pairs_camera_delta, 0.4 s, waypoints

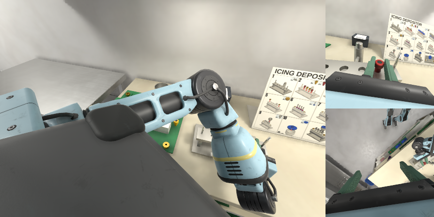R 425 162 -20, 0 73 68, -67 -51 55, 110. L 335 121 499, 44 -52 73, 90 31 -32, 25. Base. Head 48 43. Camera 1410, 0 -74 -68

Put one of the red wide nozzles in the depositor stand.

R: position x=+0 y=+0 z=-1 rotation rx=-0.2 ry=+0.1 rz=-0.1 | L: position x=+0 y=+14 z=+13 rotation rx=-0.2 ry=+0.2 rz=-0.5 grip=-11 | base forward=+0 left=+0 turn_left=+0.0 | head pan=-0.8 tilt=+0.0
